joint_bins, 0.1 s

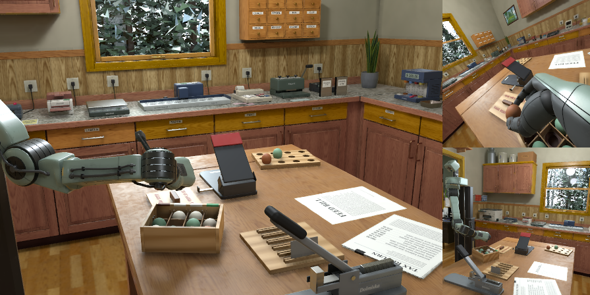R joints -47 37 62 64 -106 -19, 280 524 158, -81 -19 -55, -20 98 -3, 17, tips 20 31 148, 20 81 150, 8 54 76, -14 51 68. Torso joints 708. Base. Camera 1383 175 574, -86 42 -27, 44 90 -2

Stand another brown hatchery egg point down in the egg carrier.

129 129 120 126 131 121 4 128 128 128 128 128 128 128 128 128 128 128 128 128 128 128 128
